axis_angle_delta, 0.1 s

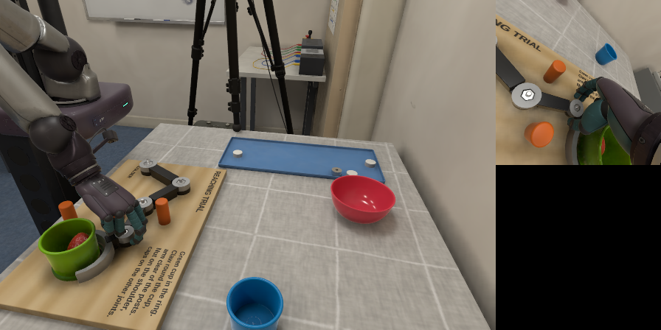R 334 -286 46, -4 -6 -100, 98 -21 -2, 45, tips 15 17 124, 24 76 125, 6 76 125, -10 40 62, -22 40 56. Base. Camera 664 -700 498, -14 84 -52, 98 17 1

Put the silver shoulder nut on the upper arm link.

position: 0.2 0.1 2.6; gripper: 2.7; thumb: 0.1 1.0 -0.1; index: -0.1 -0.4 0.0; middle: 0.0 -0.5 -0.1; ring: 0.0 0.0 0.3; little: 0.1 0.0 0.3
